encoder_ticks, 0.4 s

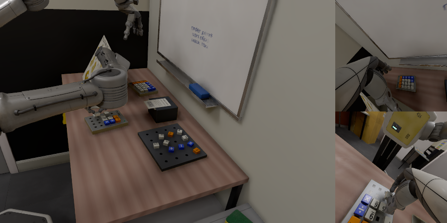R joints 89 22 -75 77 129 -94 -97, 545 52 821, -3 -1 -100, -98 17 3, 5, tips 17 35 123, 19 66 124, 7 47 72, -10 45 64. L joints 116 41 -96 47 -91 82 -122, 799 163 1113, 0 0 -100, -87 -49 0, 104, tips 9 10 133, 25 -112 135, 6 -113 135, -11 -113 131. Torso joints 568. Base. Camera 214 -817 1379, 56 65 -51, 79 -61 8
3058,2301,1194,2929,3512,981,944,5,17,35,123,19,66,124,7,47,72,-10,45,64,3365,2515,961,2583,1009,2976,655,104,9,10,133,25,-112,135,6,-113,135,-11,-113,131,568,0,0,2048

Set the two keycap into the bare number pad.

3056,2303,1193,2933,3511,983,945,0,17,40,121,19,62,122,7,47,73,-10,45,64,3365,2515,961,2583,1009,2976,655,104,9,10,133,25,-112,135,6,-113,135,-11,-113,131,568,0,0,2048
